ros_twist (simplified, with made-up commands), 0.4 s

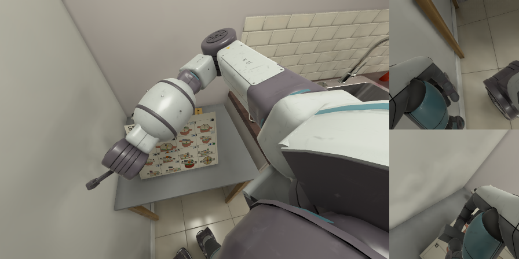R 455 21 1004, 4 2 -100, 100 -5 4, 6, tips 24 38 133, 27 74 135, 9 55 79. L 77 222 560, -45 -1 -89, -89 0 45, 30, tips 21 -33 153, 30 -83 154, 6 -83 155. Base. Head -36 51. Camera 102 -45 1534, 51 -37 -78, -59 -81 0

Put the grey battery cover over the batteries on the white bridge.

right_twist: {linear: {x: 0.095, y: -0.103, z: 0.174}, angular: {x: 0.00, y: 0.00, z: -0.37}}
right_gripper: {position: 0.000}
right_thumb: {thumb_x: 0.000, thumb_y: 0.000, thumb_z: 0.000}
right_index: {index_x: 0.000, index_y: 0.000, index_z: 0.000}
right_middle: {middle_x: 0.000, middle_y: 0.000, middle_z: 0.000}
left_twist: {linear: {x: 0.000, y: 0.000, z: 0.000}, angular: {x: 0.00, y: 0.00, z: 0.00}}
left_gripper: {position: 0.030}
left_thumb: {thumb_x: 0.000, thumb_y: 0.000, thumb_z: 0.000}
left_index: {index_x: 0.000, index_y: 0.000, index_z: 0.000}
left_middle: {middle_x: 0.000, middle_y: 0.000, middle_z: 0.000}
cmd_vel: {linear: {x: 0.000, y: 0.000}, angular: {z: 0.000}}
head: {pan: 0.00, tilt: 0.00}
